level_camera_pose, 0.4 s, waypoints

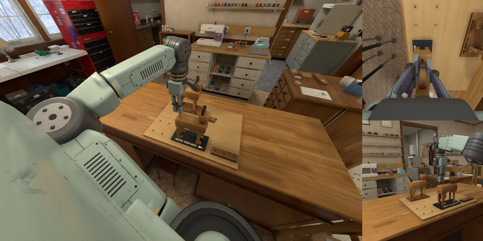R -11 361 447, 0 100 0, 39 0 92, 13. Base. Head 34 45. Camera 580, 0 71 71, 100 0 0
R497590362500600500539500592013 B500500500 E500500

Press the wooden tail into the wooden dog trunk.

R498594362500600500540500592000
